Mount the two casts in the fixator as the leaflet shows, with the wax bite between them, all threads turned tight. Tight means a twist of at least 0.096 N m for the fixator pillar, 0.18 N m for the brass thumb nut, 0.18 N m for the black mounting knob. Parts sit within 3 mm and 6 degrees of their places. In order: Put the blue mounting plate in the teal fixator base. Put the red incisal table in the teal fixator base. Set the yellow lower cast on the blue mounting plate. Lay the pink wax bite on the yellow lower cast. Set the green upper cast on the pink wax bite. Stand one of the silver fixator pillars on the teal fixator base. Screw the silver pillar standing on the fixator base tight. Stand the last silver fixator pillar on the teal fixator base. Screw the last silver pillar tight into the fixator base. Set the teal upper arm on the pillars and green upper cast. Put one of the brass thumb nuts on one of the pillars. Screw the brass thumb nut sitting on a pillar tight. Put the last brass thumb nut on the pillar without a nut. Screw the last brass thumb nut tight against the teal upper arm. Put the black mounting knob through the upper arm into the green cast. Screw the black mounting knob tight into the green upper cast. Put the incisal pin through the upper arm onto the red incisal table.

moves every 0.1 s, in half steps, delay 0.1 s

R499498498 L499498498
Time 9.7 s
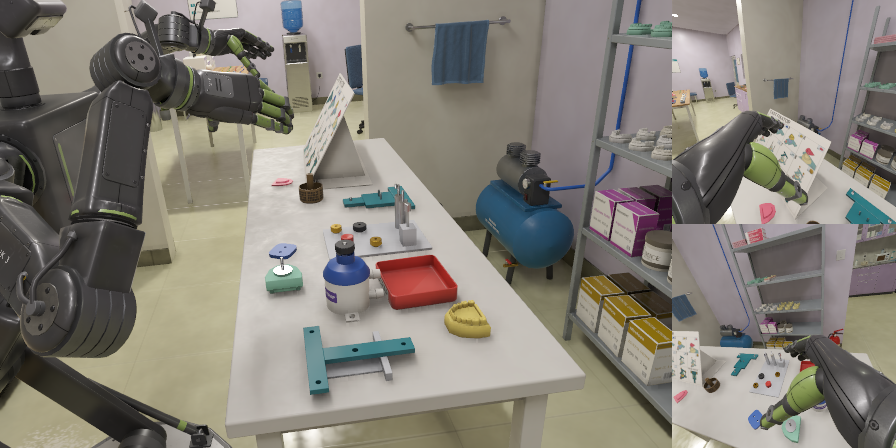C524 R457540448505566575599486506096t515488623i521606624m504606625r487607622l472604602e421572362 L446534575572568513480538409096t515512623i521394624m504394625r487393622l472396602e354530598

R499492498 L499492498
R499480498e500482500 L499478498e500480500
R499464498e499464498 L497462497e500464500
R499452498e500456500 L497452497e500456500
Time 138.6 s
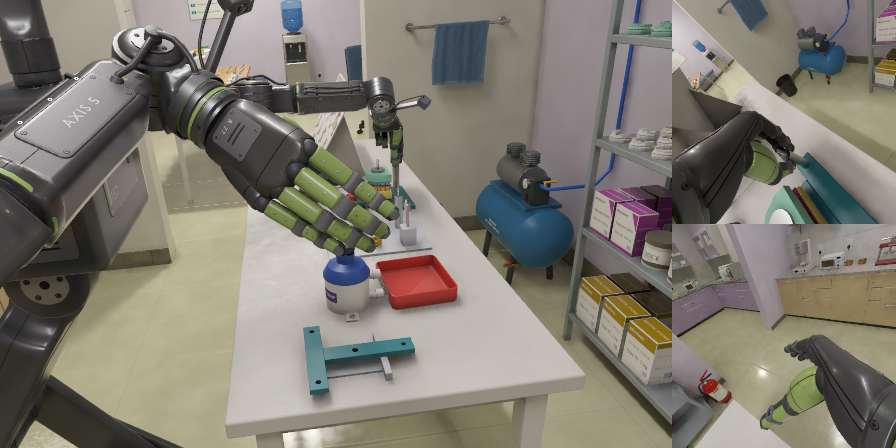C524 R497541361571564529538500408096t515488623i521606624m504606625r487607622l472604602e427538305 L527602575504600503479503402009t513470624i524446626m507445626r490457561l479459556e443550541

Lm501505497
Lt500483495i497512496
Lt504485496i498508497m499507496
Lt502494499i500503499m498502498
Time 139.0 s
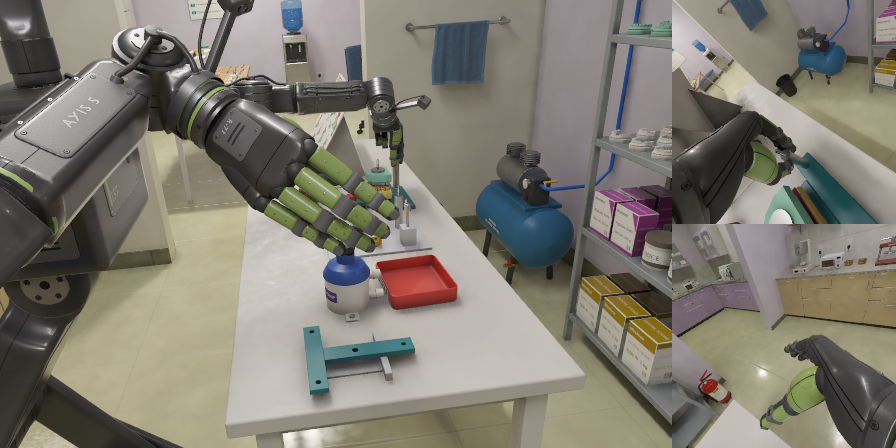C524 R497541362571564529538500408096t515488623i521606624m504606625r487607622l472604602e427538305 L527602575504600503479503402008t510469624i526449626m510443626r490457561l479459556e443550541

Lt500503500i503498500m497497499
Lt499505500i503497500m498496500
Lt500504500i503497500m498498500
Lt502503500i501497500m497500500
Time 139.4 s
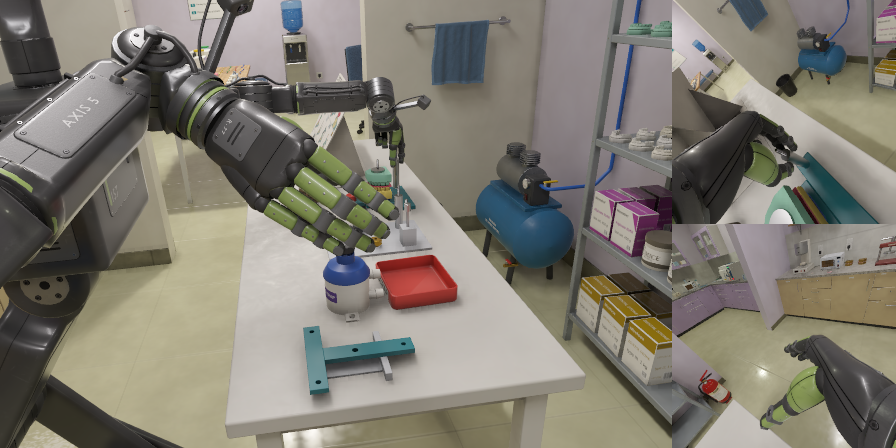C524 R497541362571564529538500408096t515488623i521606624m504606625r487607622l472604602e427538305 L527602575504600503479503402014t510473624i529447625m507440625r490457561l479459556e443550541

Lt504501500i499497500
Li498497500m497502500
L499498498t500499500i499497500m501498500
Lt502498500i497492500m502494500r500500502l500501502
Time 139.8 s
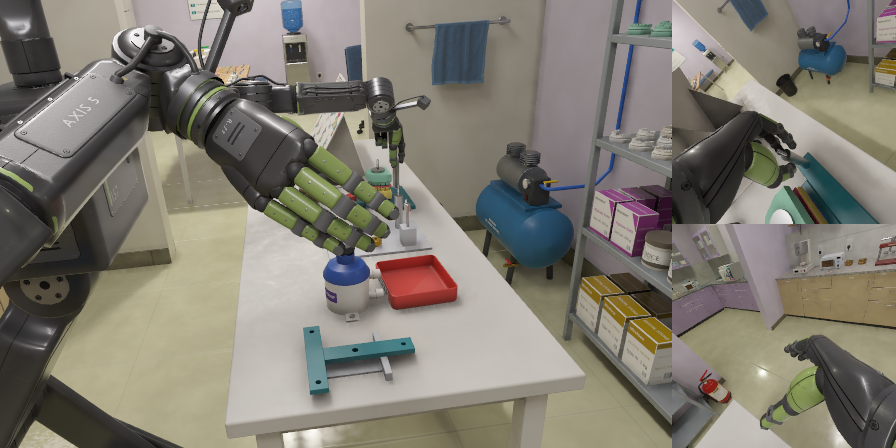C524 R497541362571564529538500408096t515488623i521606624m504606625r487607622l472604602e427538305 L527602575504600503479503402017t513474624i528443625m503441625r490457561l479459556e443550541

Li496492500m502493500l500502503
Lm501496500
L497498500t501494500i498506500m501504500r500502503l501500502
L497500500t500494500i499505500m501505500
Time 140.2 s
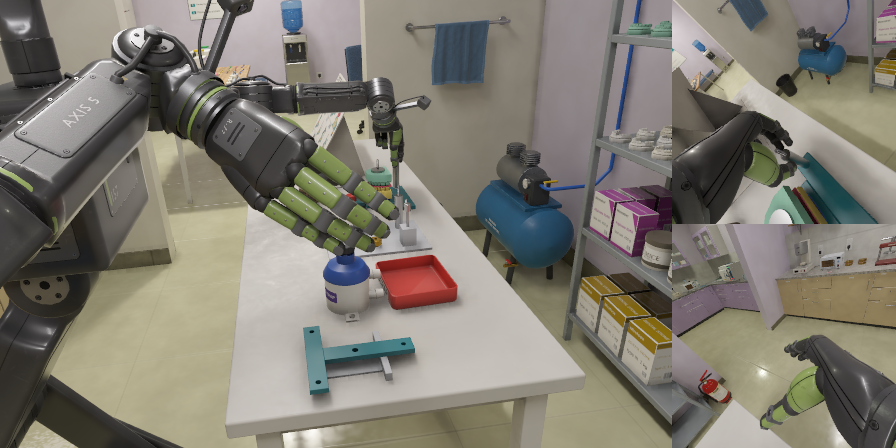C524 R497541362571564529538500408096t515488623i521606624m504606625r487607622l472604602e427538305 L527603575504600503479503402022t515472624i524435625m506435625r490458563l478461558e443550541

L496502501t500499500i499506500m500505500
Li500506500m500505500
Lm500505500
Li500501500m500505500
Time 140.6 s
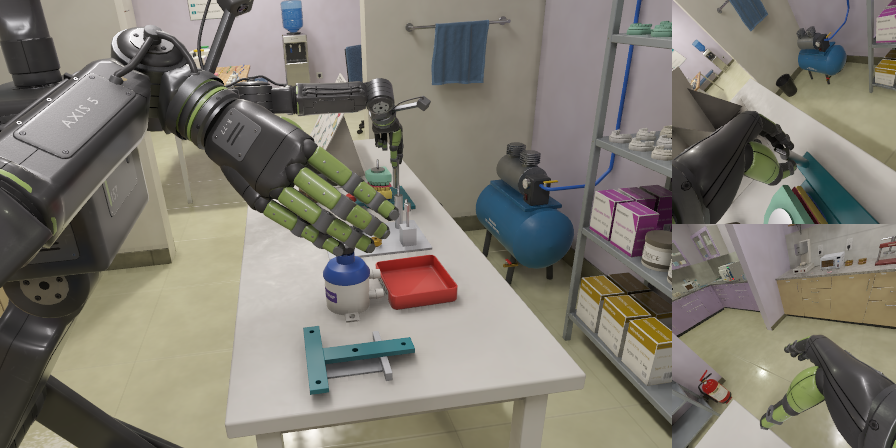C524 R497541361571564529538500408096t515488623i521606624m504606625r487607622l472604602e427538305 L527603575504600503479503402014t515471625i524443626m506442625r490460566l479461559e443551541

Lm500505500
Lm500505500
Lt500494499i499505499m500501499
Lt501490498i499507498m500503498r500500498l500500498
Lt501488497m500503497r500500497
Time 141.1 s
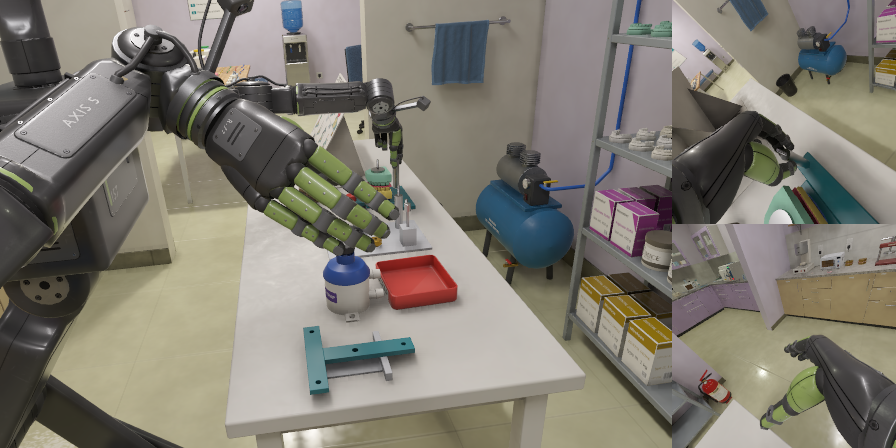C524 R497541362571564529538500408096t515488623i521606624m504606625r487607622l472604602e427538305 L527603575504600503479503402012t515472625i524444626m506446626r490460566l479461559e443551541

Li499506498m499504498l500500497
Lt501488497m499504498r500500497
Lr500500497l501499498
Li498507498m500504498l501499498
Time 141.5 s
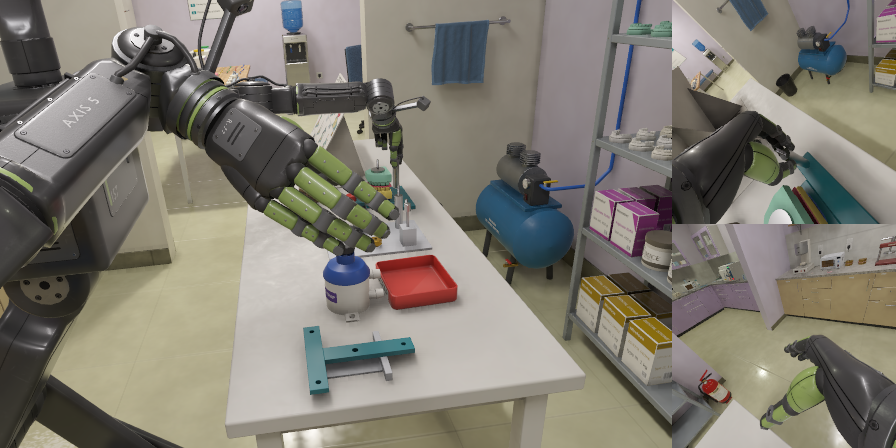C524 R497541362571564529538500408096t515488623i521606624m504606625r487607622l472604602e427538305 L527603575504600503479503402010t515470624i524445626m506446625r490460563l479461556e443551541

Lr500500497l500499498
Lr500500501l500500501
Lt500502500i502498500m497498500r500500503l500501503
Lt500505500i503496500m496497500r500500504
Lt501504500i502496500m496498500r500500503l500500503
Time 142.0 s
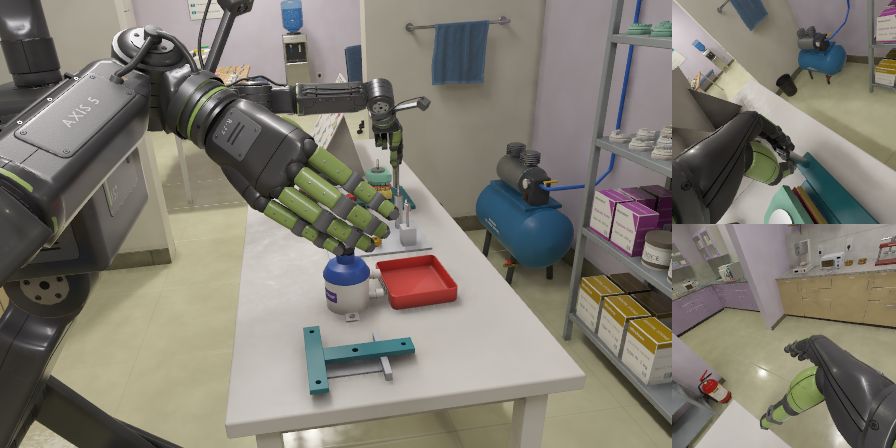C524 R497541362571564529538500408096t515488623i521606624m504606625r487607622l472604602e427538305 L527603575504600503479503402011t515471625i524444626m505446625r491460562l479460556e443551541

Lt503502500i499496500m497500500r500500503
Lt504501500i498497500m498502500l501500502
Li498498500r500500502
Lt501495499i498503499m501504499l500500501
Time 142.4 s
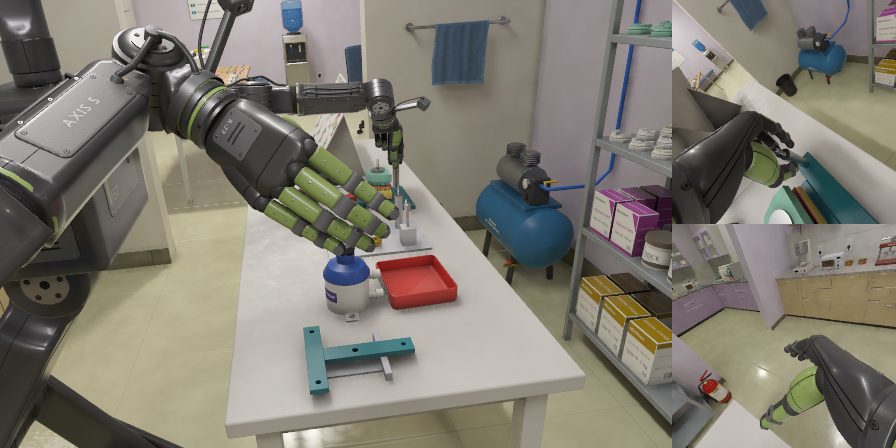C524 R497541362571564529538500408096t515488623i521606624m504606625r487607622l472604602e427538305 L527603575504600503479503402018t518474625i525439626m501444625r491460565l479460559e443551541

Lt500488498i497509498m503507498r500500501l500500501
Lt499482496i497513497m504509497
Lt495484497i498512497m503504499r500500501
Lt495485496l500500501
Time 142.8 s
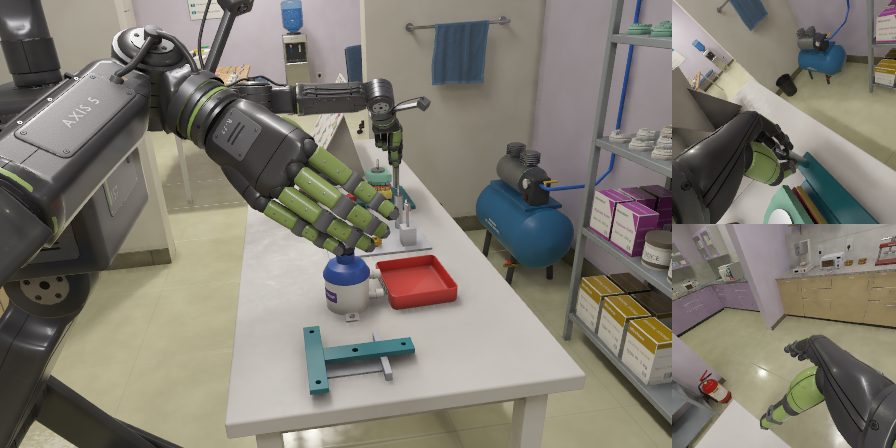C524 R497541362571564529538500408096t515488623i521606624m504606625r487607622l472604602e427538305 L527603575504600503479503402008t519470624i522443626m503450624r491460567l479461560e443551541

Li499511496m502502499
Li499512496
Lt497484495m502503498
Lt497483495i498512496m502503497
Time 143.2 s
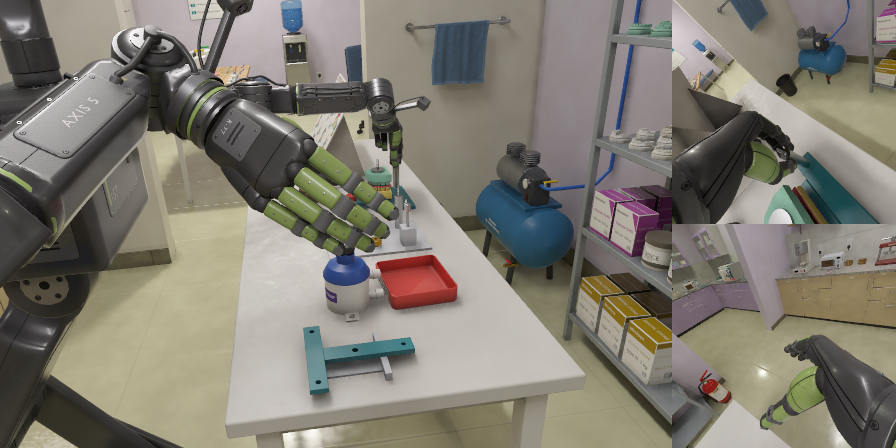C524 R497541361571564529538500408096t515488623i521606624m504606625r487607622l472604602e427538305 L527603575504600503479503402009t516470625i524445626m506447625r491460568l479461561e443551541

Li498512496
Lm501504497r500500501
Lt500483495i497512496
Lt499500500i501500500m501499500
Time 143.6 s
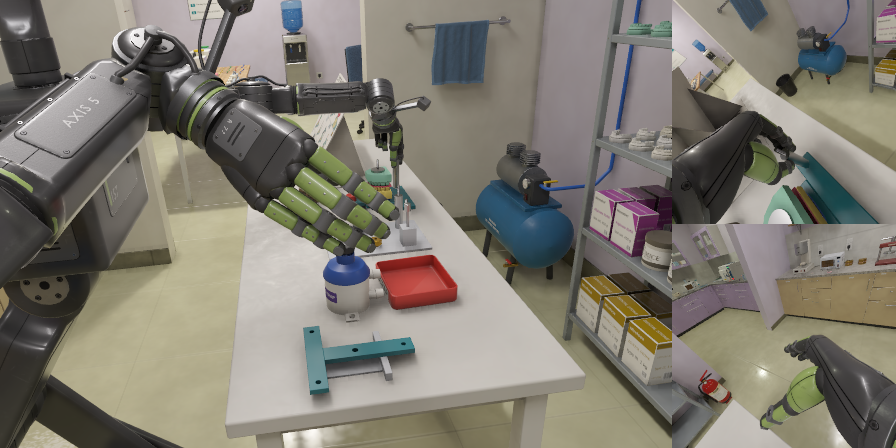C524 R497541361571564529538500408096t515488623i521606624m504606625r487607622l472604602e427538305 L527603575504600503479503402008t512469624i526448626m509444625r491460568l479461561e443551541

Lt498503500i503498500m499497500
Lt498504500i504496500m498496499
Lt500504500i503497500m497498499
Lt504503500i499495500m495501500
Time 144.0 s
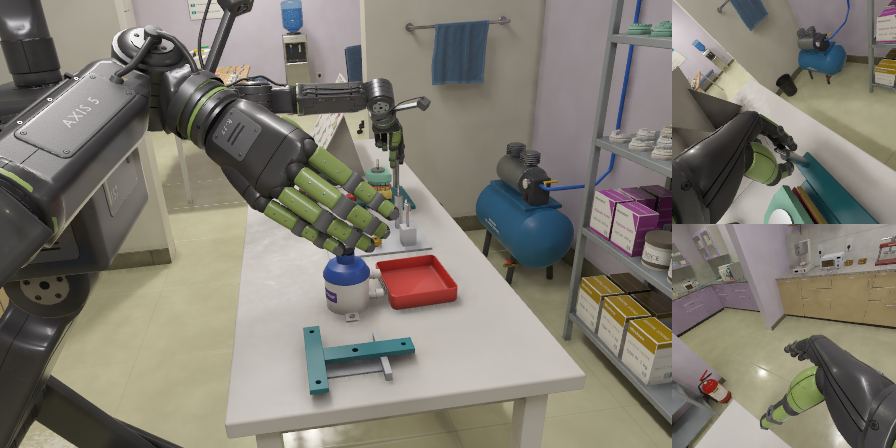C524 R497541362571564529538500408096t515488623i521606624m504606625r487607622l472604602e427538305 L527603575504600503479503402013t510472624i529446626m508441625r491460568l479461561e443551541

Lt508502500i495495500m494504500
Lt508501500i494495500m495505500
Lt506497500i495498500m498505500
Lt502491499i496505499m501506499
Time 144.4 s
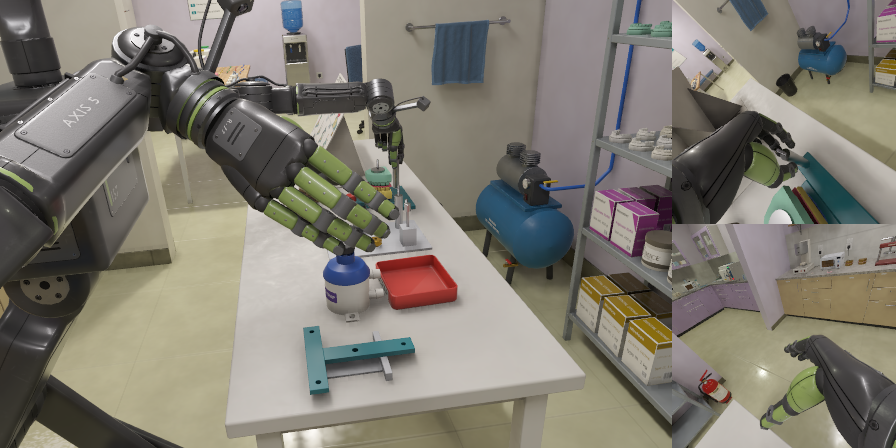C524 R497541362571564529538500408096t515488623i521606624m504606625r487607622l472604602e427538305 L527603575504600503479503402018t517475624i526440626m501444625r491460568l479461561e443551541

Lt500484497i497511498m503509498
Lt499482496i497513497m504509497
Lt496485496m503503499
Li499512496m502502499
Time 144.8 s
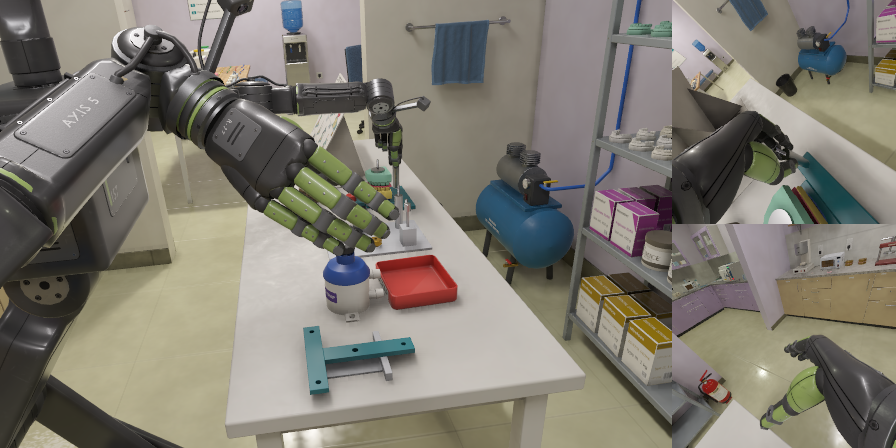C524 R497541361571564529538500408096t515488623i521606624m504606625r487607622l472604602e427538305 L527603575504600503479503402008t519470625i522443626m504450625r491460568l479461561e443551541

Lt495484495m501501499
Li500512496m501501498
Lt496483495i499512496m502501498
Lt497483495i499513496
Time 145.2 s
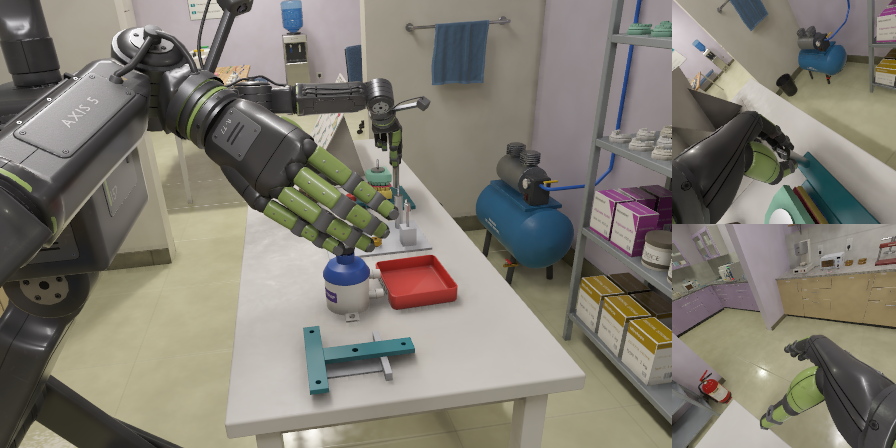C524 R497541361571564529538500408096t515488623i521606624m504606625r487607622l472604602e427538305 L527603575503600503479503402009t516470625i523444626m506448625r491460568l479461561e443551541

Lt498483495m502504497
Lt500482495i497512496
Lm500505497
Lt499502500i503499500m499498500
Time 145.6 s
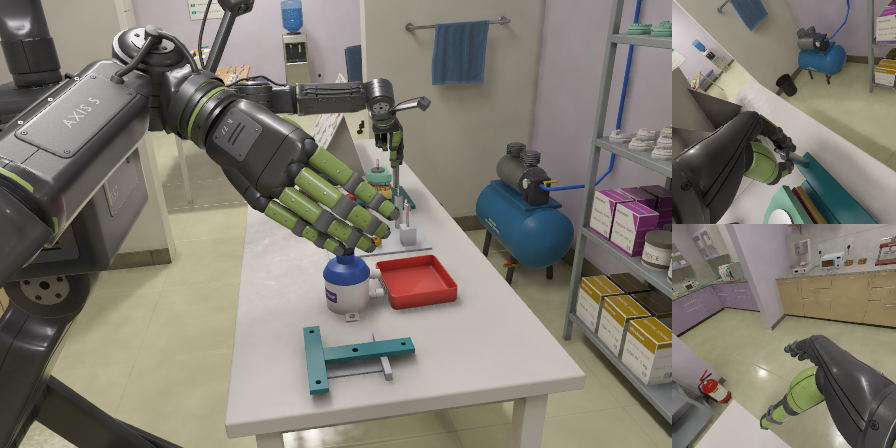C524 R497541362571564529538500408096t515488623i521606624m504606625r487607622l472604602e427538305 L527603575504600503479503402008t511469624i526448626m510444625r491460568l479461561e443551541

Lt499505500i505497500m497496500
hold
Lt503504500i501496500m496499500
Lt506502500i497495500m494503500
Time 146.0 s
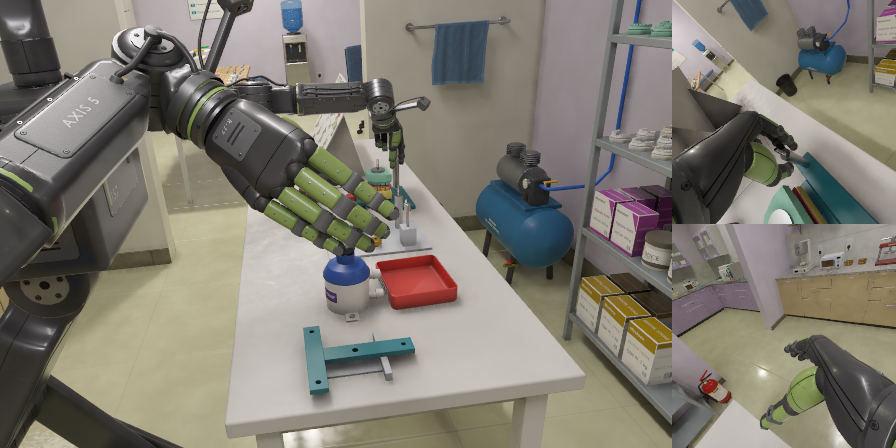C524 R497541362571564529538500408096t515488623i521606624m504606625r487607622l472604602e427538305 L527603575504600503479503402015t509473624i530446626m507440625r491460568l479461561e443551541

Lt509501500i494494500m494505500
Lt507499500i494496500m497506500
Lt504494499i496502499m500506499
Lt500486497i497509498m503508497
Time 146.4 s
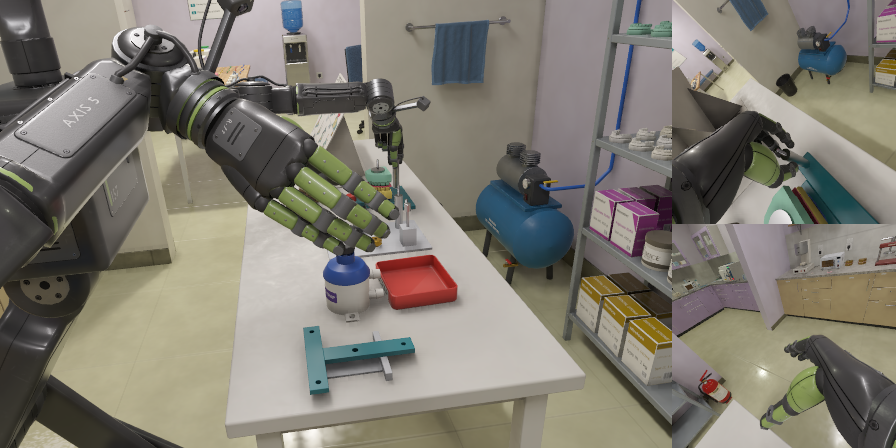C524 R497541362571564529538500408096t515488623i521606624m504606625r487607622l472604602e427538305 L527603575504600503479503402017t518475624i525440626m501445626r491460568l479461561e443551541

Lt499482496i497513497m504509496
Lt496485497i498512497m503504499
Lt496485496m502502499
Lm501501499
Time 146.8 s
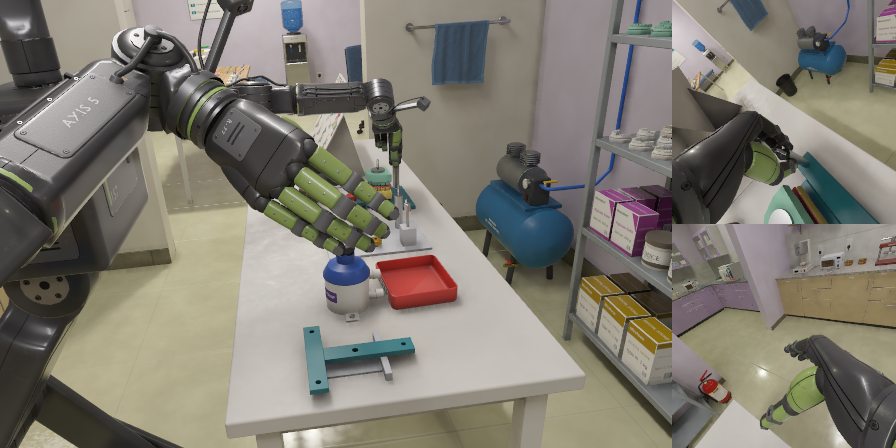C524 R497541361571564529538500408096t515488623i521606624m504606625r487607622l472604602e427538305 L527603575504600503479503402008t518470624i522444626m504450625r491460568l479461561e443551541

Lt496484495i499512496m501502498
Lm502502498
Lt497483495i499512496
Li498512496m502504497
